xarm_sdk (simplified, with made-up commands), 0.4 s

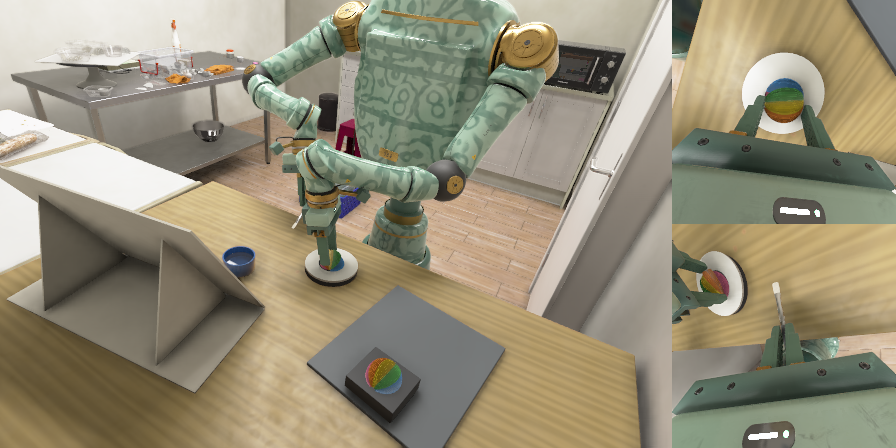R 366 -84 79, 24 32 -92, 16 -94 -29, 6. L 445 69 44, -3 19 -98, 89 46 6, 52. Base. Camera 967 501 554, -66 -53 -54, -66 75 7
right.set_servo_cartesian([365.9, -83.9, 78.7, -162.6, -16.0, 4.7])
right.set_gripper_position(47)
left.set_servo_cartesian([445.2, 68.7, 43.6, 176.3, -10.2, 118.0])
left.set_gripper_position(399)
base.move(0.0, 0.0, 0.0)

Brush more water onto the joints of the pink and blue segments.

right.set_servo_cartesian([381.9, -138.1, 93.9, -177.3, -7.7, -9.5])
right.set_gripper_position(0)
left.set_servo_cartesian([444.5, 68.6, 42.7, 175.3, -10.6, 116.3])
left.set_gripper_position(392)
base.move(0.0, -0.1, 0.0)
